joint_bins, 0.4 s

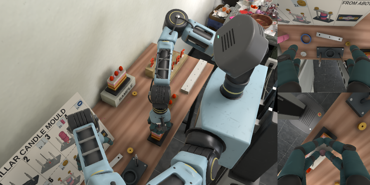R joints 107 8 -107 121 99 -65 72, 263 45 102, -4 6 -100, 81 59 0, 0, tips 19 -6 130, 19 7 130, -19 10 131, -19 -17 131. L joints -21 121 25 119 -64 77 -55, 401 300 204, 0 0 -100, -6 -100 0, 112, tips 19 66 131, 19 -66 131, -19 -66 131, -19 66 131. Torso joints 683. Base. Camera 86 518 974, 31 -55 -78, -89 -46 -3

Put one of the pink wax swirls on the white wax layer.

127 127 127 128 126 129 129 0 128 128 128 128 128 128 128 128 128 128 128 128 128 128 128 128 128 128 128 255 128 128 128 128 128 128 128 128 128 128 128 128 128 128 128 128
